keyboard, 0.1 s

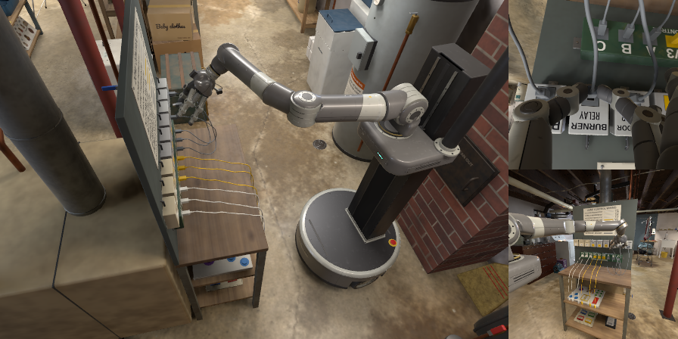R -275 869 1070, -71 68 -20, 28 1 -96, 8, tips 0 -18 175, 30 100 174, 0 13 178, -30 94 176. Base. Camera 1919, 3 77 63, 100 -3 0

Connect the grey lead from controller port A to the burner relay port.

> a1 x8
